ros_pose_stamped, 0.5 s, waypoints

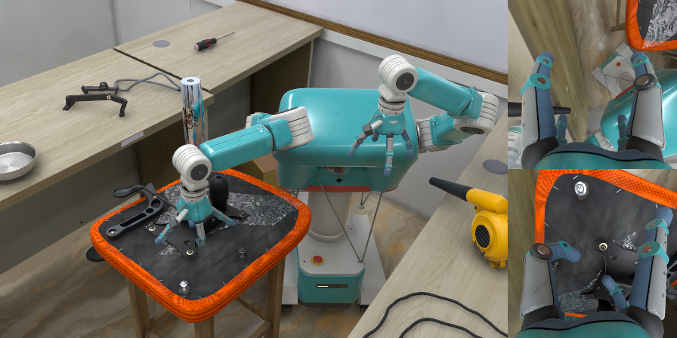R 562 -439 725, -1 0 -100, -94 -34 1, 46, tips 0 -30 111, 92 0 112, 0 30 111, -95 0 110. L 448 10 894, 0 0 -100, 0 -100 0, 126, tips 0 73 123, 73 0 123, 0 -73 123, -73 0 123. Camera 1491 -333 1604, -81 3 -59, 1 100 3
right_pose: {position: {x: 0.5617, y: -0.4394, z: 0.7250}, orientation: {x: 0.820, y: -0.573, z: -0.003, w: 0.002}}
right_gripper: {position: 0.0459}
right_thumb: {thumb_x: 0.0000, thumb_y: -0.0297, thumb_z: 0.1113}
right_index: {index_x: 0.0921, index_y: 0.0000, index_z: 0.1122}
right_middle: {middle_x: 0.0000, middle_y: 0.0296, middle_z: 0.1114}
right_ring: {ring_x: -0.0952, ring_y: 0.0000, ring_z: 0.1095}
left_pose: {position: {x: 0.4479, y: 0.0104, z: 0.8936}, orientation: {x: 1.000, y: 0.000, z: -0.002, w: 0.001}}
left_gripper: {position: 0.1261}
left_thumb: {thumb_x: 0.0000, thumb_y: 0.0727, thumb_z: 0.1231}
left_index: {index_x: 0.0728, index_y: 0.0000, index_z: 0.1231}
left_middle: {middle_x: 0.0000, middle_y: -0.0728, middle_z: 0.1231}
left_ring: {ring_x: -0.0728, ring_y: 0.0000, ring_z: 0.1231}

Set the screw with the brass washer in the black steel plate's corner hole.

right_pose: {position: {x: 0.5715, y: -0.4276, z: 0.7367}, orientation: {x: 0.820, y: -0.573, z: -0.003, w: 0.002}}
right_gripper: {position: 0.0460}
right_thumb: {thumb_x: 0.0000, thumb_y: -0.0296, thumb_z: 0.1113}
right_index: {index_x: 0.0955, index_y: 0.0000, index_z: 0.1089}
right_middle: {middle_x: 0.0000, middle_y: 0.0299, middle_z: 0.1113}
right_ring: {ring_x: -0.0969, ring_y: 0.0000, ring_z: 0.1077}
left_pose: {position: {x: 0.4478, y: 0.0105, z: 0.8941}, orientation: {x: 1.000, y: 0.000, z: -0.002, w: 0.001}}
